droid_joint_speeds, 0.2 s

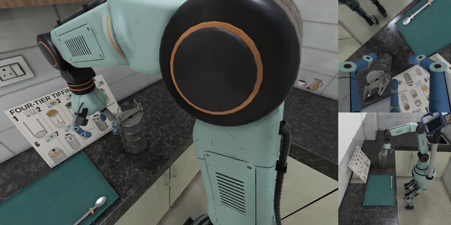R joints -8 3 94 -2 74 -16, 423 53 291, 0 -1 -100, 91 41 0, 76, tips 0 -53 147, 37 21 144, -37 21 145. Torso joints 260. Base. Camera 30 149 656, 51 -55 -66, -73 -68 0

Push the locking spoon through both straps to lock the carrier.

[-0.44, 0.00, 0.57, -0.09, -0.54, -0.35, 0.60, 0.000, 0.032, -0.012, -0.036, -0.022, -0.037, 0.036, -0.020, -0.038, 0.000, 0.000, 0.000, 0.00]
